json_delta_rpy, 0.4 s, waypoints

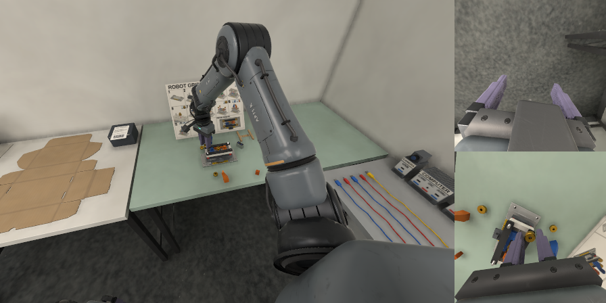R 339 -698 891, 0 0 -100, 84 -54 0, 27. L 488 -49 774, 0 0 -100, 0 -100 0, 94. Base. Head -84 44. Camera 169 -82 1446, 8 -72 -69, -99 -10 0

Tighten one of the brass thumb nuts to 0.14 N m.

{"right": {"position": {"x": -0.3, "y": -0.4, "z": -0.5}, "rotation": {"roll": -0.1, "pitch": 0.0, "yaw": 52.0}}, "left": {"position": {"x": 0.0, "y": 0.0, "z": 0.4}}}
